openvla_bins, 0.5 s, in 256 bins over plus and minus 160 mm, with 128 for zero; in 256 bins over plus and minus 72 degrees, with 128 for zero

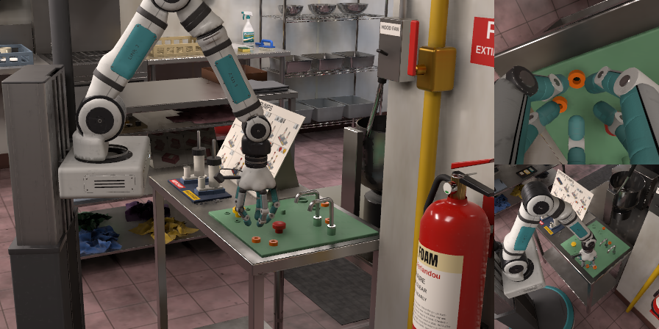R 23 145 1908, 0 96 28, 75 -19 64, 36, tips 0 -26 147, 25 -8 147, 15 21 147, -15 21 147, -25 -8 147. Base. Camera 756, 0 -96 -28

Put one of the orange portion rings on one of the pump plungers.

129 155 137 128 128 128 58 128 128 128 128 128 128 128 128 128 128 128 128 128 128 128 128 128 128
